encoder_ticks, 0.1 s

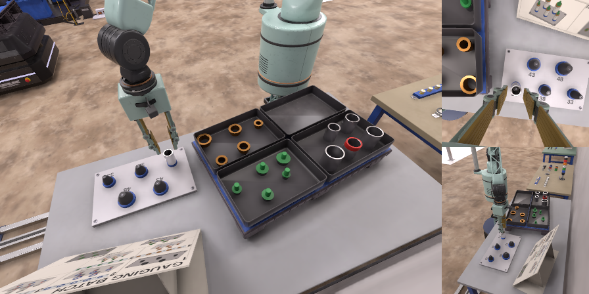R joints 152 52 94 0 34 -62, -716 -398 131, -1 0 -100, -100 0 1, 48. Torso joints 223. Base. Camera -647 -920 666, 16 62 -77, 94 -32 -7
3777,2643,3112,2049,2431,1340,48,223,0,0,2048

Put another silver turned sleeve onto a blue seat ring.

3756,2606,3139,2048,2447,1361,68,223,0,0,2048
